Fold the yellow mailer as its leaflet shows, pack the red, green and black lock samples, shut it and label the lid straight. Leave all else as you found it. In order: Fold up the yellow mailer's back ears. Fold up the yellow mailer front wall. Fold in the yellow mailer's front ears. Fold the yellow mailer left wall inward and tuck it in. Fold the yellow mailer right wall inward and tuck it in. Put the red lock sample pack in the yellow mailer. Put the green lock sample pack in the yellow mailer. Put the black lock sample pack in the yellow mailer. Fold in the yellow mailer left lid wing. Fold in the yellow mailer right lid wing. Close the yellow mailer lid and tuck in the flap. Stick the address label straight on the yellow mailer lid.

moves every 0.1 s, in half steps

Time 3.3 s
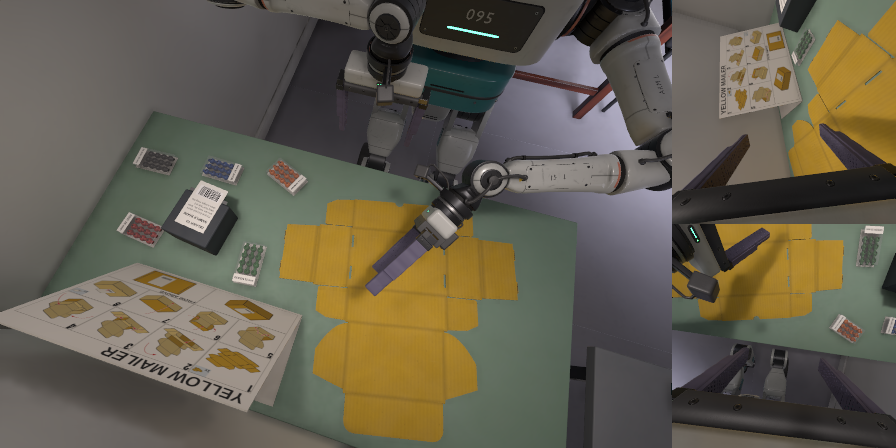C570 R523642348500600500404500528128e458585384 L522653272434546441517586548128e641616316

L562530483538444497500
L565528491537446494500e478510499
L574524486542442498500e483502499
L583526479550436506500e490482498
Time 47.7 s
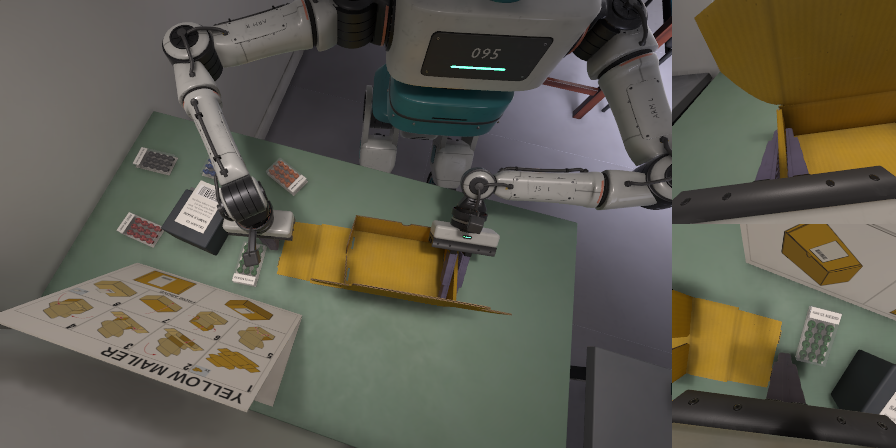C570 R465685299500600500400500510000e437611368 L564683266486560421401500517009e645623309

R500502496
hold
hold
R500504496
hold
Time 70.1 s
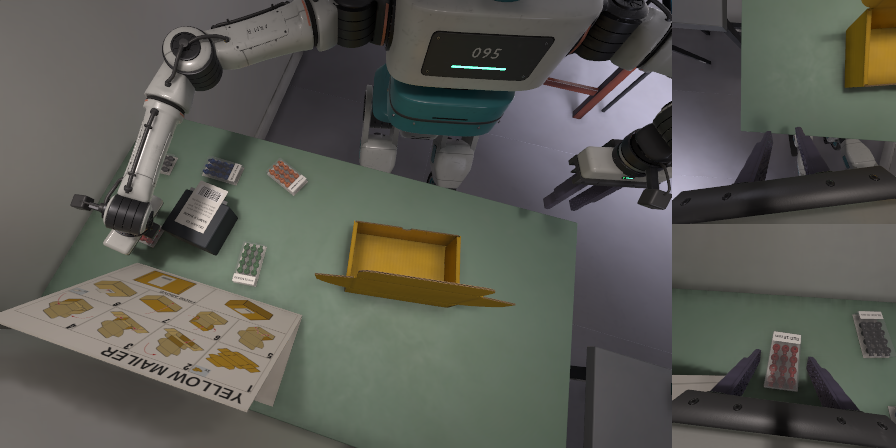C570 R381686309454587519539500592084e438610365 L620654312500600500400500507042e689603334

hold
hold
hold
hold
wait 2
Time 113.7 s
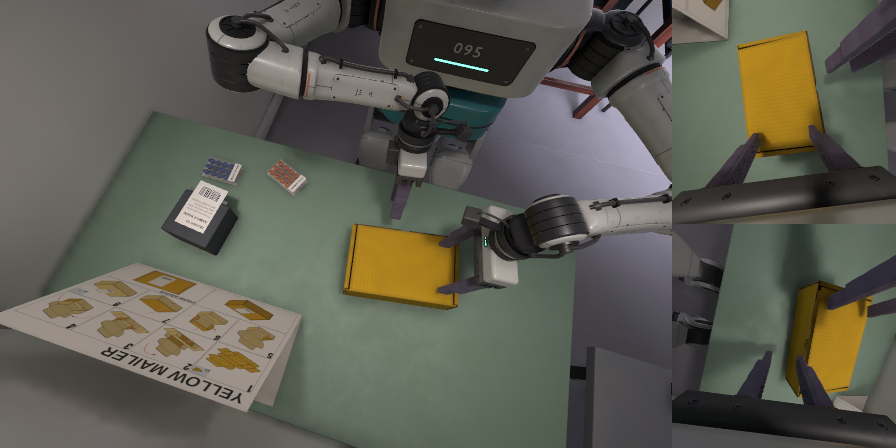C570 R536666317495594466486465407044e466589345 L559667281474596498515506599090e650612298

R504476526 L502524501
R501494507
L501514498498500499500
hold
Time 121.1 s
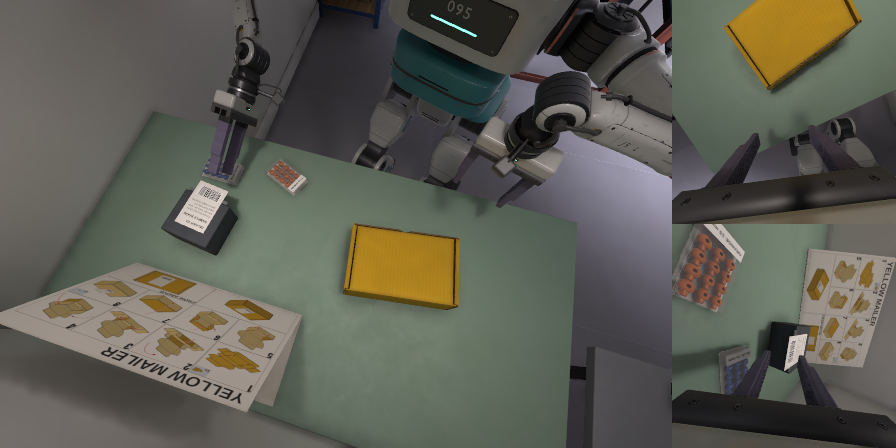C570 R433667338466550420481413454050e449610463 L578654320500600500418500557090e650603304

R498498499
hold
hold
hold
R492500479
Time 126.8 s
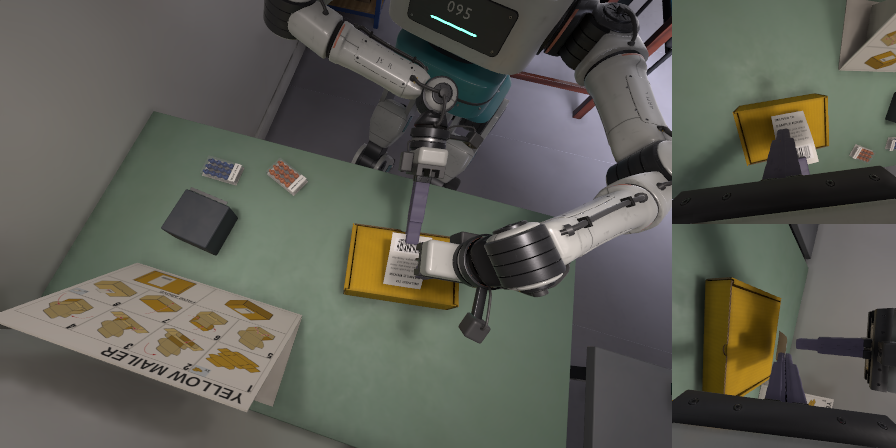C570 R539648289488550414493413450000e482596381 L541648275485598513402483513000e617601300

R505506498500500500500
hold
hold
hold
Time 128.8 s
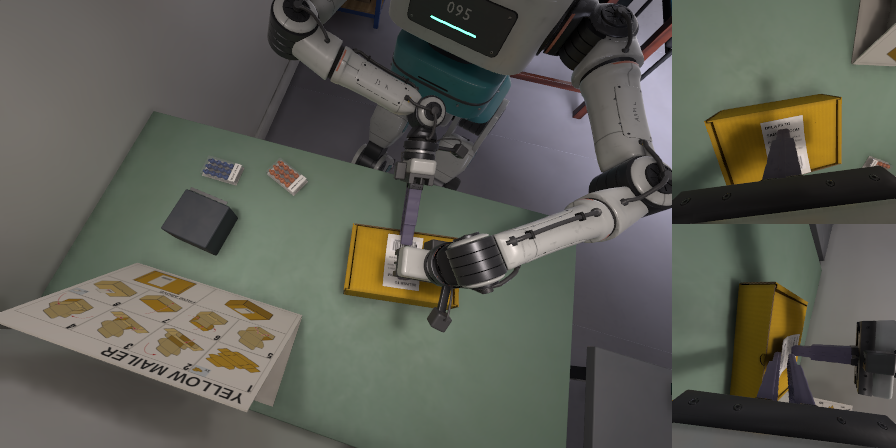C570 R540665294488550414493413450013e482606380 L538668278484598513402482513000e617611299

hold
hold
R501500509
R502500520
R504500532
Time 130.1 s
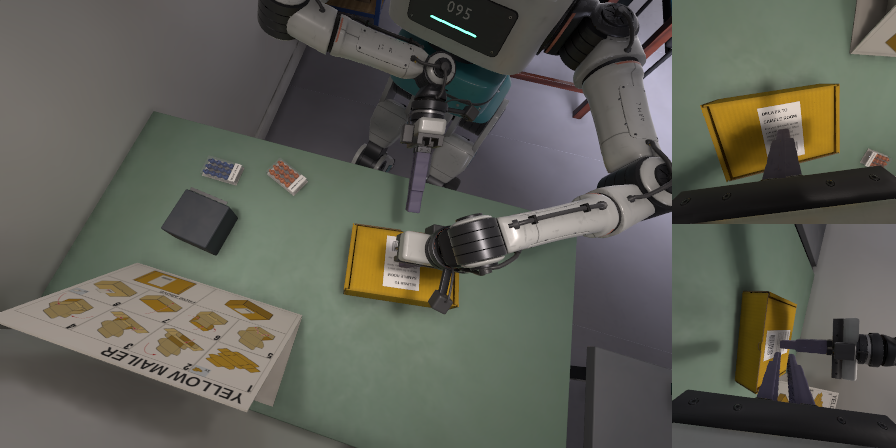C570 R542650307488550414493413450013e479597383 L538668284484598513402483513000e620611299

R500472500e498482506 L502514501
R501484498 L501496503
L502480512
R500500500 L505478535
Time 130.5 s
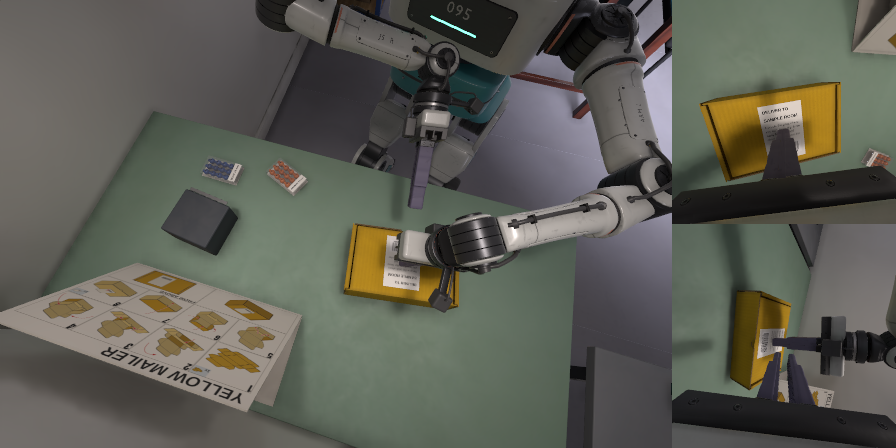C570 R542646307488550414493414450013e479595384 L539667286484598513402483513000e620611299

L508490551
L507512540
L504526517
L500522504
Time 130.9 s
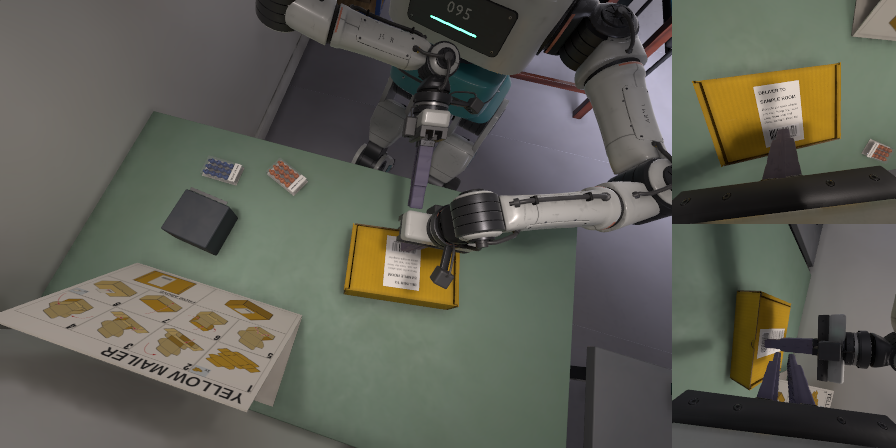C570 R542646307488550414493413450013e479595384 L540668293484598513402483513000e624612299

L499512502
L499510502
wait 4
R498502499
hold
hold
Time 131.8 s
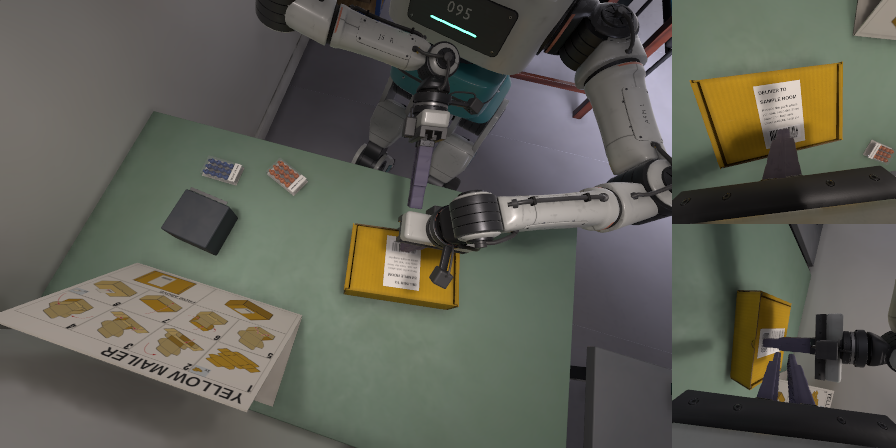C570 R541646307488550414493413450013e479595384 L540669293484598512402482513000e624612299

hold
R485502520504514491500 L501484503
R468504543508532482540 L509458508501504498540
R451506568513548471540 L539446530495514496540
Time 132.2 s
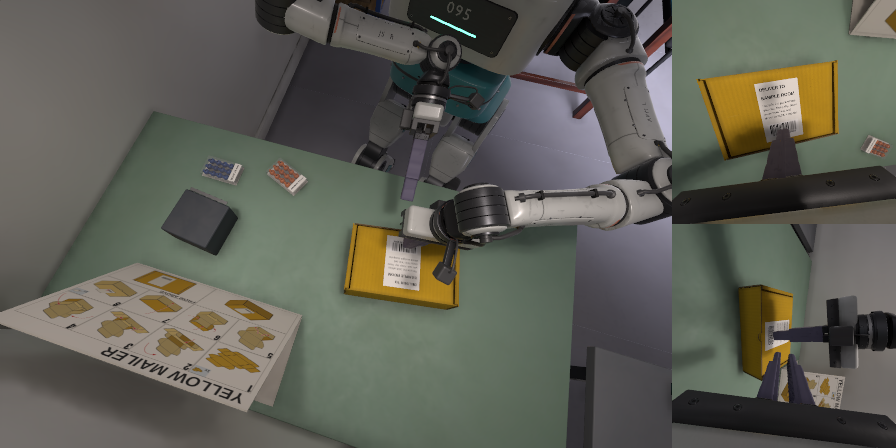C570 R537647314480555419476417449013e478596384 L542663295485598512403484516000e624611299

R438508589517560461540e483518510 L576452552490526493540e557470505
R430510596517566460540e479492519 L592466564489532491540e569474508
R430510598520568459540e477454534 L600478567489534489540
R428510597520570459540e468440549 L602484568489534489540
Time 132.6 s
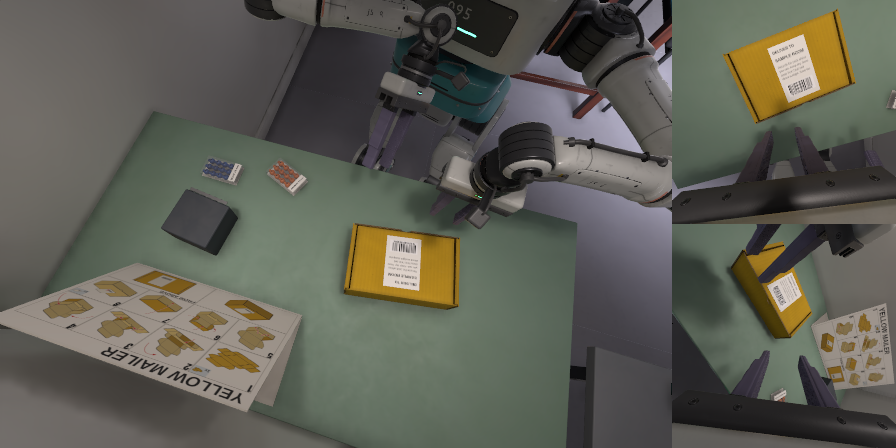C570 R521649335466574442430439463063e473594389 L563656309494600505409492540050e638606300

R430508598520570459537e457448564 L597484568489534489540
R431508599520570459500e447476573 L578488555492528492530
R432510597520570459500e436504583 L557492540496520494500
R430510596521568457500 L531496520498510495500
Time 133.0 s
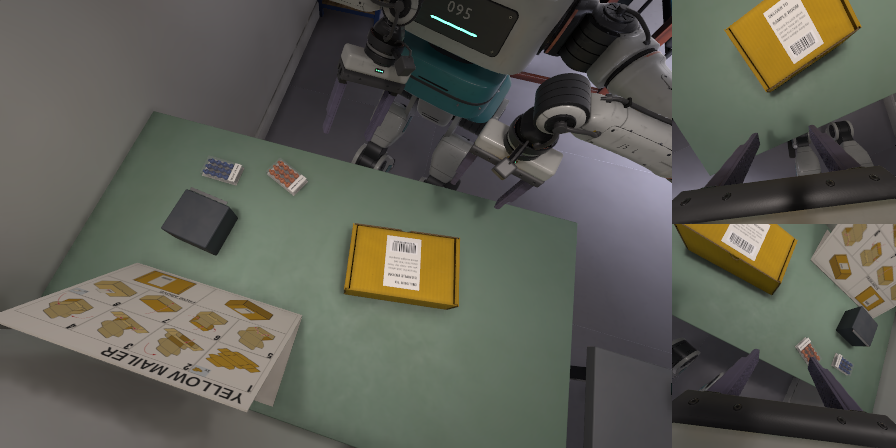C570 R506651356470591472405469501090e461588405 L578654320499600500417499556090e649604304

R430510598521568457500 L508498506
R430510598520568459500
R434510593519566460500 L500500500
R445508577516554468500
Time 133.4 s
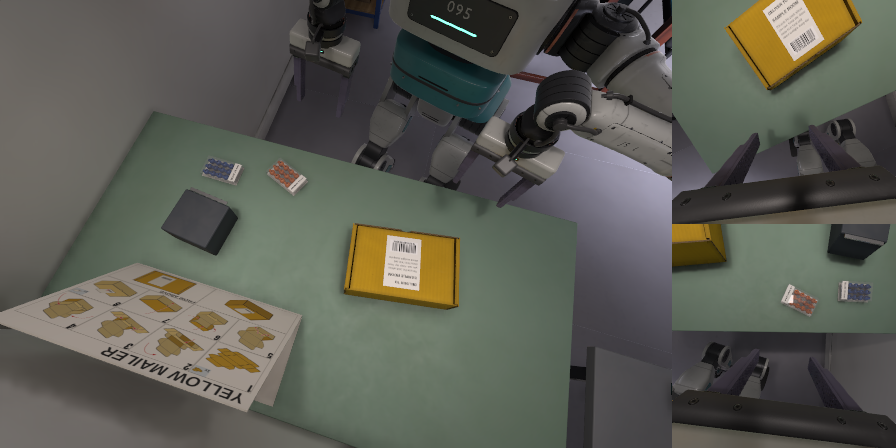C570 R491653377493600495411496546090e449597434 L578654320500600500417500556090e650604304

R461506555512538477500
R480502526507520490500
R495500507
R500500500
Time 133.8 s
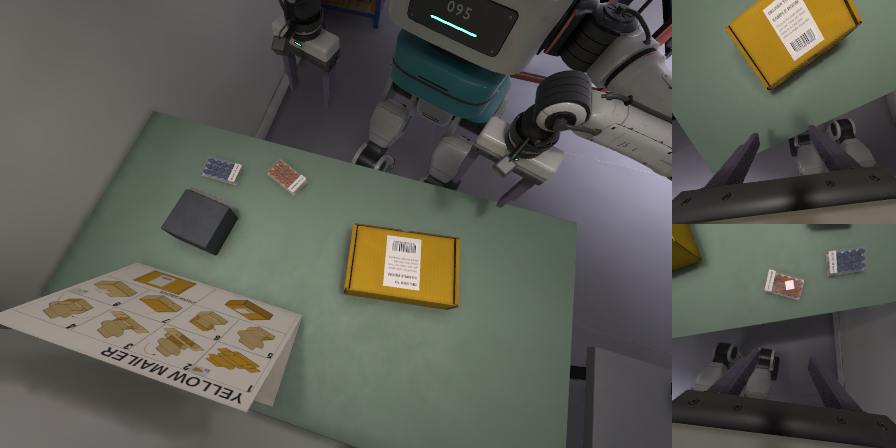C570 R488653383500600500418500557090e447600445 L578654320500600500417500556090e650604304

R500500500500500500500
hold
hold
hold
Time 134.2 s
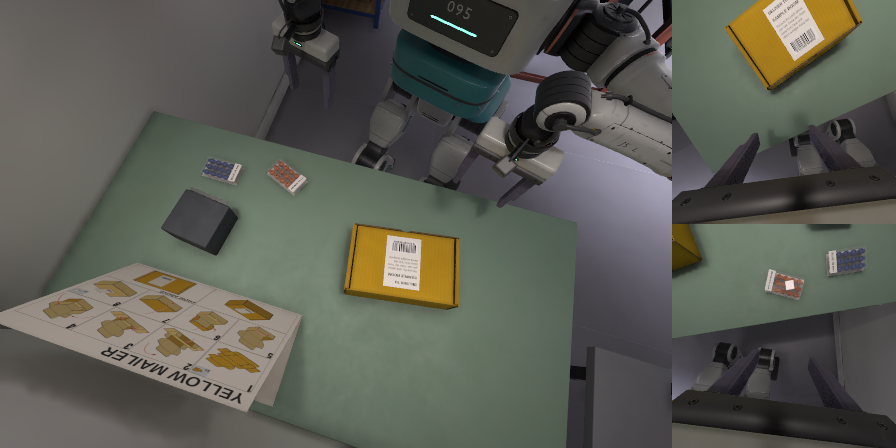C570 R488653383500600500418500557090e447600445 L578654320500600500417500556090e650604304

hold
hold
hold
hold
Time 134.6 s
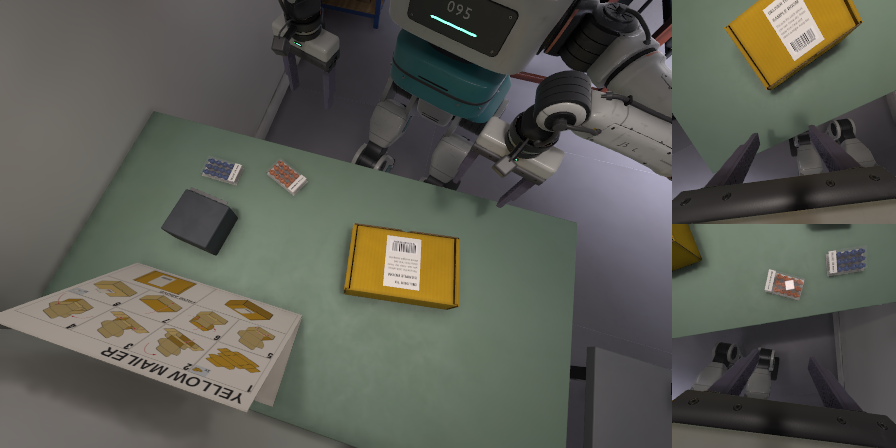C570 R488653383500600500418500557090e447600445 L578654320500600500417500556090e650604304

hold
hold
hold
hold
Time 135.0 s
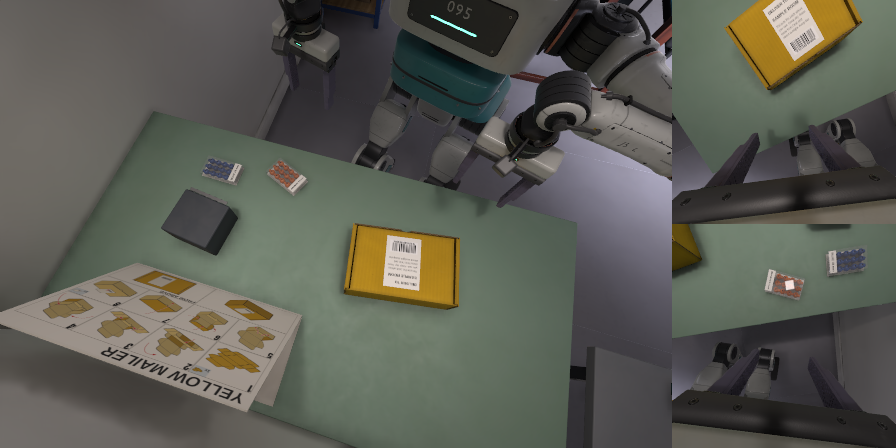C570 R488653383500600500418500557090e447600445 L578654320500600500417500556090e650604304

done
